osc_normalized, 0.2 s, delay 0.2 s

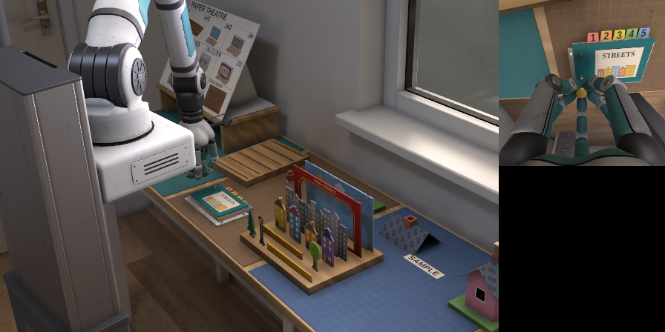R 419 288 84, 0 -1 -100, -90 -43 1, 19, tips 0 -18 146, 16 -5 145, 10 13 145, -10 14 145, -17 -5 145. Base. Camera -497 -1113 929, 55 71 -45, 77 -63 -5

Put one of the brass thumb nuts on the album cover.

[0.004, 0.002, -0.001, 0.009, 0.001, 0.005, 0.95, 0.000, 0.000, 0.000, 0.000, 0.000, 0.000, 0.000, 0.000, 0.000, 0.000, 0.000, 0.000, 0.000, 0.000, 0.000, 0.000, 0.000, 0.000]
